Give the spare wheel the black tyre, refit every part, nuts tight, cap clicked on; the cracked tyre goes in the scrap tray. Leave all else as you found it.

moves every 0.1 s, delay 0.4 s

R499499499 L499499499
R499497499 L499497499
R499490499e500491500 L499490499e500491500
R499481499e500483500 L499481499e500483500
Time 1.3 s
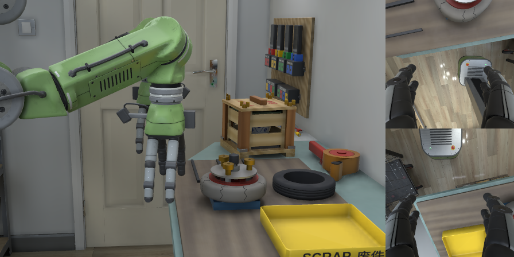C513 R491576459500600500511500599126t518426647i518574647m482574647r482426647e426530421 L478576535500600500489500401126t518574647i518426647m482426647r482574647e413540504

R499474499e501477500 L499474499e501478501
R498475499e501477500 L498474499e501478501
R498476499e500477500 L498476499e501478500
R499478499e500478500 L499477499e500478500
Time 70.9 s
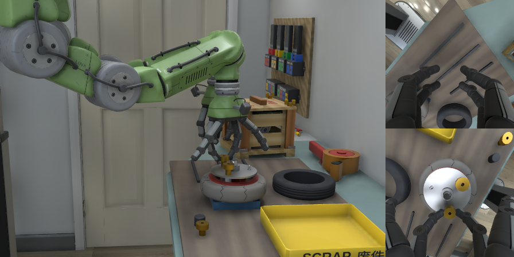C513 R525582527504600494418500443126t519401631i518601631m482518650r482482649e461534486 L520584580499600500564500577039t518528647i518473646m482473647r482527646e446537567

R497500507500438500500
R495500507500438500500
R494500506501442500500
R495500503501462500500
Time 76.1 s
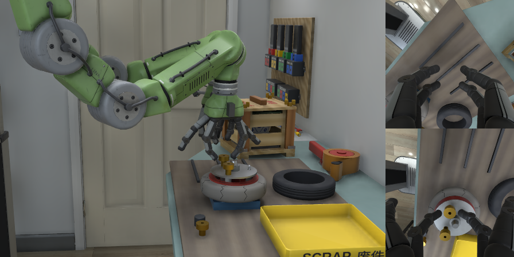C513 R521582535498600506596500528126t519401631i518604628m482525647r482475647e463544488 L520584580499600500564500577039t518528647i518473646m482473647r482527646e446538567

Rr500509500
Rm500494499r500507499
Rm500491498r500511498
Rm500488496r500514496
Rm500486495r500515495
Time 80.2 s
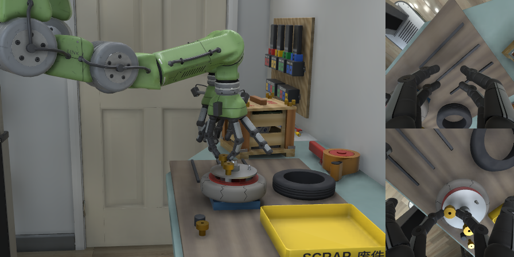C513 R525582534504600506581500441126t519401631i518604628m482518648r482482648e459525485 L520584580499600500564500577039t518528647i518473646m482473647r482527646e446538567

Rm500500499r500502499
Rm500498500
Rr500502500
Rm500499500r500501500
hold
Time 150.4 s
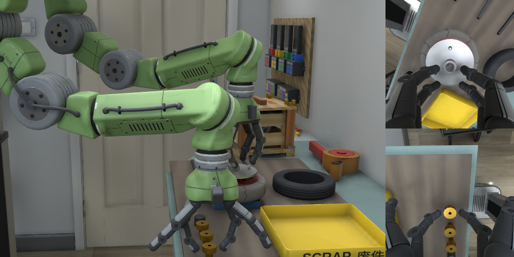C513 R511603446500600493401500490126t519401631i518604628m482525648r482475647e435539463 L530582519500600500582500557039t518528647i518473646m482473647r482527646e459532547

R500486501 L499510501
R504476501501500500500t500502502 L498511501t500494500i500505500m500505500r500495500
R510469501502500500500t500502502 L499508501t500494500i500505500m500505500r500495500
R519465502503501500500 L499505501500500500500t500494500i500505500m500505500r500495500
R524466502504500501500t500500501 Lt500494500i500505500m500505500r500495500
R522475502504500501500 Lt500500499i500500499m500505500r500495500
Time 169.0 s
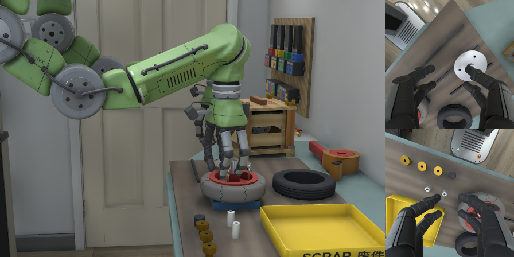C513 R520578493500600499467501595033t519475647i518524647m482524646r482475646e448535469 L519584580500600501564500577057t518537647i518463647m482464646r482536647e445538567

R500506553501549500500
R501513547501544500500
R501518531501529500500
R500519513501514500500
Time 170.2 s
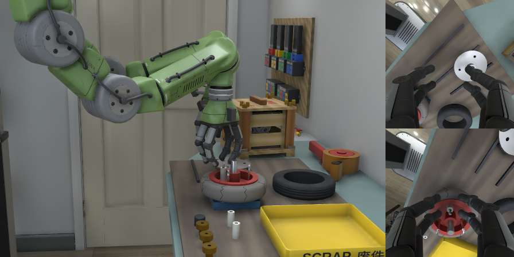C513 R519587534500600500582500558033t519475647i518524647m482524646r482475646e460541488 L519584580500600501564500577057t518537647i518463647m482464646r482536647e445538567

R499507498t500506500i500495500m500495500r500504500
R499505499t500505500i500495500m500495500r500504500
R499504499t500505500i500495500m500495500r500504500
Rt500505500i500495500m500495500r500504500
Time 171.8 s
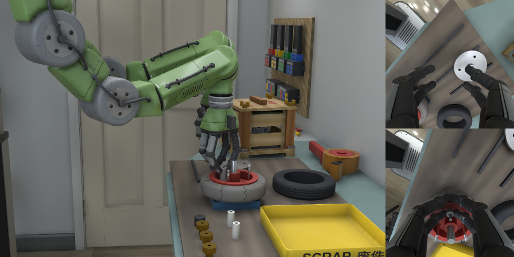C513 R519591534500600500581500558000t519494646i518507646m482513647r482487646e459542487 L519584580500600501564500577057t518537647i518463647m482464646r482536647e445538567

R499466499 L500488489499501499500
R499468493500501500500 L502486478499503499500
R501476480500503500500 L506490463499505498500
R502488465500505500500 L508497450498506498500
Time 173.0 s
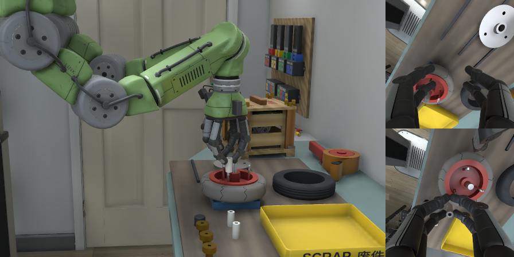C513 R522578507500600501588499547000t519494646i518507646m482513647r482486646e456541477 L525580546504600496574500567057t518537647i518463647m482464646r482536647e448536559

R504512445499508500500 L504506471498504498500
R504518449499507500500t500502499 L501509485
R503527457499506500500 L501505495
R502535470499504500500
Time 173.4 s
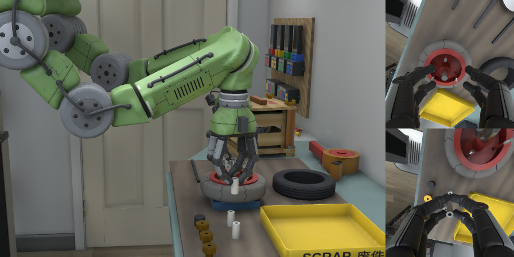C513 R523583484500600501593500537000t519494646i518507646m482513647r482486646e452544469 L528580525506600492580500560057t518537647i518463647m482464646r482536647e452535553

R501534484499503499500t500502499i500497499
R500526495
R499517500
R499509501i500497498
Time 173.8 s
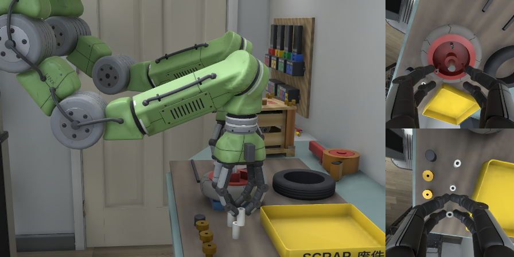C513 R525592464499600501596501528000t519494646i518507646m482513647r482486646e451547464 L530582519507599491581500558057t518537647i518463647m482464646r482536647e454536550

R499504501
hold
Ri500496499
hold
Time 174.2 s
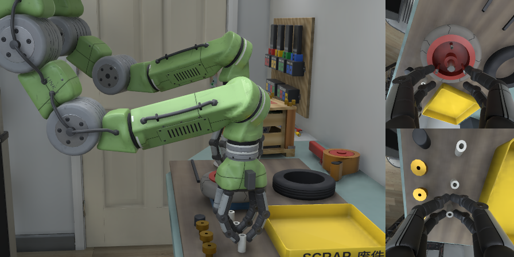C513 R525602461500600500596500526000t519494646i518507646m482513647r482486646e449550463 L530583519507599491581500558057t518537647i518463647m482464646r482536647e454536550

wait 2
L499499501
hold
L500500501
L500500501
hold
Lt500497500i500502500m500502500r500498500
Rt500498500i500501499m500498499r500502499 L499504501t500495500i500505500m500505500r500495500
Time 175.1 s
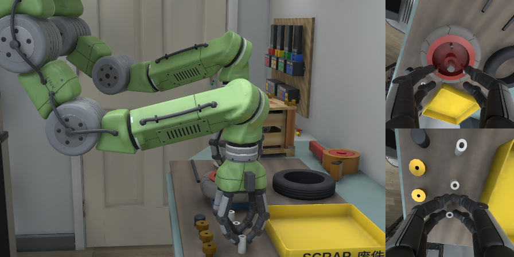C513 R525603461500600500596500526000t519494646i518507646m482512647r482486646e449550463 L530582519507599491581500558057t518537647i518463647m482464646r482536647e454536550

R498501501t500489501i500510500m500506500r500495500 L500510501t500495500i500505500r500495500
Rt500483500i500516500m500511500r500490500 L500513501t500494500i500505500m500505500r500495500
R499499500t500485500i500515501m500511500r500490501 L500512500t500494500i500505500m500505500r500495500
L499511500t500494500i500505500m500505500r500494500
R499497500 L499509501t500494500i500505500m500505500r500494500
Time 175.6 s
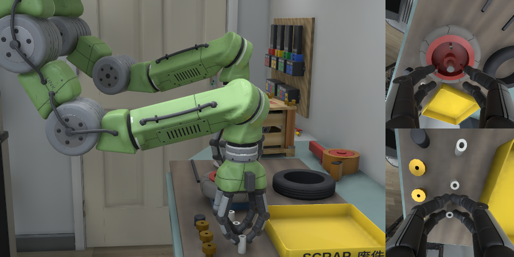C513 R525603461500600500596500526000t519494646i518507646m482513647r482486646e449550463 L530583519507599491581500558053t518534647i518465647m482465646r482535647e454536550

R499492501r500499500 L499507501t500494500i500505500m500505500r500494500
R499485501 L499505501t500494500i500505500m500505500r500494500
R498478501 L499503500t500494500i500505500m500505500r500494500
R495473500 Lt500494500i500505500m500505500r500494500
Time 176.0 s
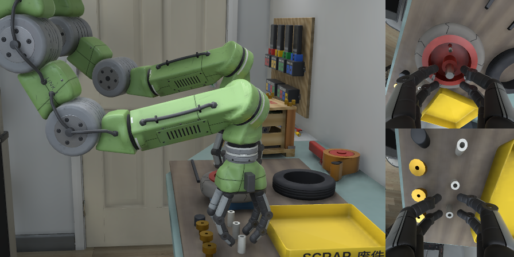C513 R525603461500600500596500526030t519476646i518523647m482523646r482476647e449551463 L530589519507599491581500558040t518527647i518471647m482471646r482528647e454538550

R491468499 Lt500500499i500501500m500505500r500494500
R489468499 Lm500505500r500494500
R490476500 L498500501t500500499m500505500r500494499
R492486500 Lm500505501r500494500
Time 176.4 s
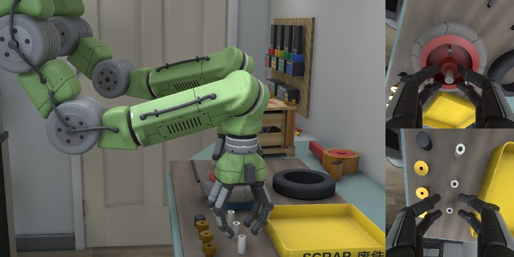C513 R525597461500600500596500526032t519476646i518524647m482525646r482476647e449550463 L530591520507599491581500558028t518520647i518476647m482477646r482521647e453538550

R495494500 Lm500505500r500495500
Lm500505500r500495500
Lm500506500r500494500
Lm500505500r500495500
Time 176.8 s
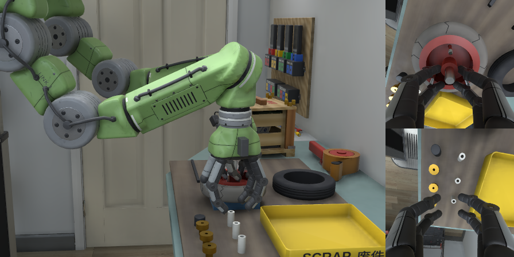C513 R522585461501600500596499526032t519476646i518524647m482525646r482476647e448547463 L530591519507599491581500558028t518521647i518477647m482483646r482514647e453538550

Lm500506500r500496500
Lt500497499i500506498m500505498r500495498
Lt500488496i500518494m500516492r500484492
Lt500480492i500529488m500526484r500473483
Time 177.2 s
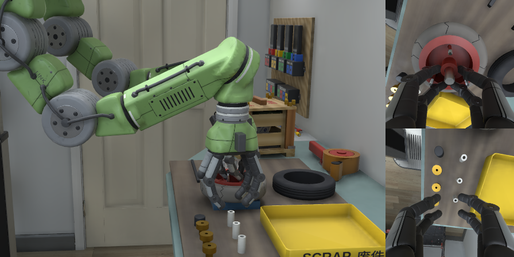C513 R521584461500600500596500526032t519476646i518524647m482525646r482476647e447546463 L530591520507599491581500558028t518521647i518476647m482489647r482508647e453538550

Lt500477490i500532485m500529481r500470480
Lt500477490i500532485m500530481r500470480
hold
hold
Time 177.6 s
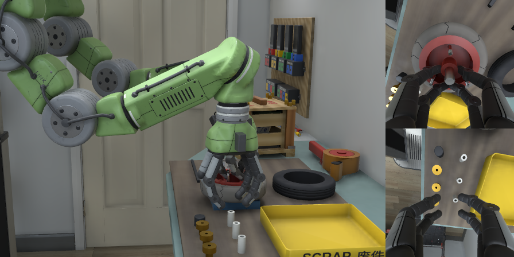C513 R521584461500600500596500526032t519476646i518524647m482525646r482476647e447546463 L530591520507599491581500558025t518519646i518479646m482493646r482504646e453539550

hold
hold
hold
R498499501
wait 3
Rt500497501i500503501m500503501r500497501
Rt500479503i500521503m500521503r500479503
Rt500451498i500550498m500549498r500451498
Rt500438485i500566485m500566485r500434485
Rt500448478i500556478m500556479r500444478
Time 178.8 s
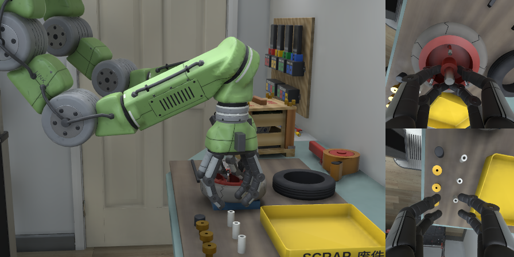C513 R520584461500600500596500526032t519476646i518524647m482525646r482476647e447546463 L530591520507599491581500558023t518518646i518479646m482494646r482504646e453539550

Rt500470482
Lm500529481r500471480
Lm500528481r500472480
Rt500493493 Lm500527482r500473481
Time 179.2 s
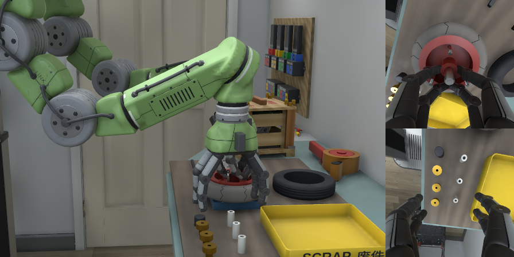C513 R520584461500600500596500526125t519428645i518570647m482570646r482430647e447546463 L530591520507599491581500558023t518518646i518479646m482494646r482504646e453539550

Rt500500498 Lr500472481
Rt500505503i500496503m500496502r500505503 L499496500m500528482
Rt500505504m500495503 L499489500m500527482r500473481
R499500503500499500500t500505504 L499480500m500528482r500472481
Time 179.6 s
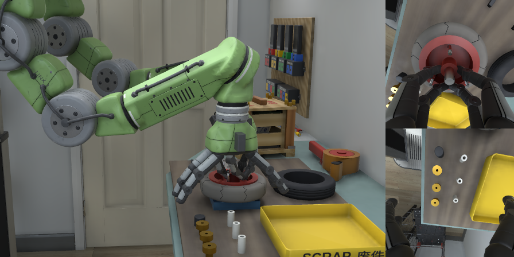C513 R520584461500600500596500526126t519399629i518600630m482602629r482400630e447546463 L530591520507599491581500558023t518518646i518479646m482494645r482504645e453539550

R500500514499496500500i500497502m500497502r500504503 L499473500m500527482r500473481
R502500528497492499500t499500500i500501499m500499500r500501500 L499469500m500528482r500471481
R503500542495489498500t500502502i500497502m500496503r500505503 L499467501
R504500550495486497500t500509506i500487508m500486509r500514508 L498469505
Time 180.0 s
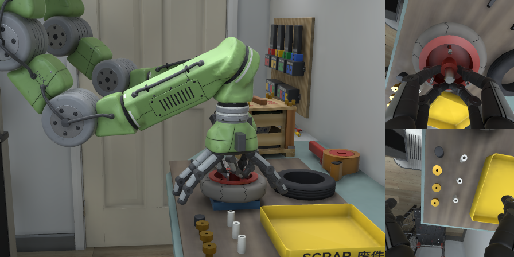C513 R520584461500600500596500526126t519402630i518597632m482598631r482404632e447546463 L530590520507599491581500558023t518518646i518479646m482494645r482504645e453538550

R504500554495485497500t500500501i500499500m500499500r500498499 L495476515
R505500555495485497500i500503497m500503497 L491487527
R504501555495485496500 L488500540
R504501555495485496500 L486509549
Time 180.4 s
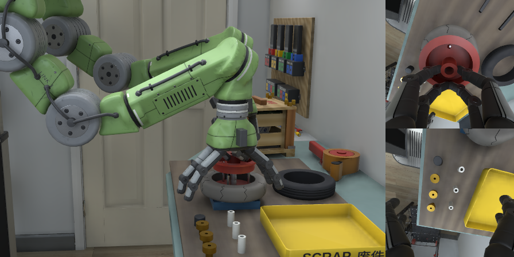C513 R522585471501600496593500536126t518405632i518596633m482596633r482407634e448547466 L530578519508599491581499558023t518518646i518479646m482494645r482504645e454534550

R504500554495485496500t500500499 L484513552500501501500
R504501554496485495500 L484515551
R504504551497485495500 L485518549
R503508544497487496500 L487524544
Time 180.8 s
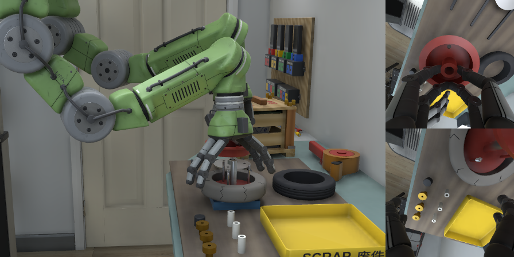C513 R524585493507599489583500555126t518405633i518594634m482594634r482406634e452546473 L528572530508599490581499558023t518518646i518479646m482494645r482504645e451533554

R502513528498492497500 L489533535
R500515512500496498500 L492539525
R500510501 L495535513
L497527504
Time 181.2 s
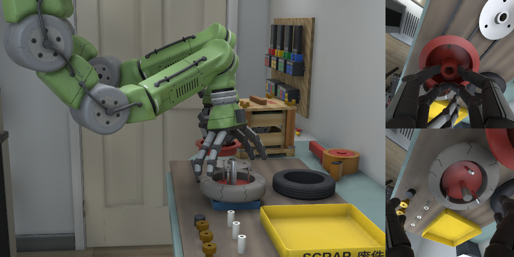C513 R527586515516597484570500572126t518405632i518594634m482594634r482405633e456545482 L522579551507599490582501558023t518518646i518479646m482494645r482504645e443538561

L499517499
L499510499
hold
L499500499
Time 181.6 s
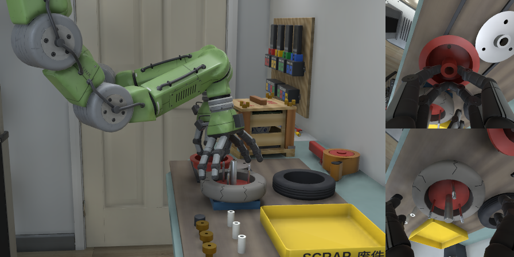C513 R528591524520597483564500577126t518405632i518594634m482594634r482405633e456545486 L519594563506599490582501557023t518518646i518479646m482494645r482504645e438543563

hold
hold
hold
hold
